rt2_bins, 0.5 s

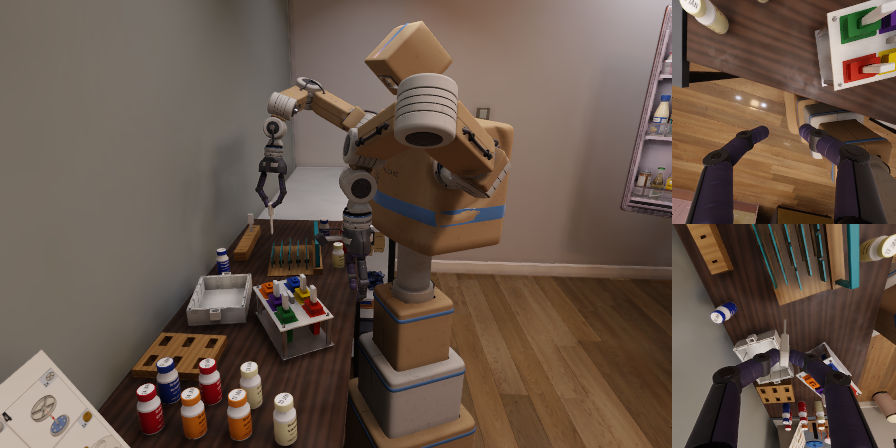R 352 -318 259, 15 15 -98, -80 60 -3, 6, tips 0 -11 145, 0 11 146. L 279 235 220, 0 0 -100, -9 -100 0, 34, tips 0 26 146, 0 -25 146. Base. Camera 596 1013 683, -31 -89 -35, -94 33 -1

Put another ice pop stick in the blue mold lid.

0 126 223 128 127 127 195 255 128 128 128 128 128 128 128 128 128 128 128 128 185 128 128 128 128 128 128 128 128 128
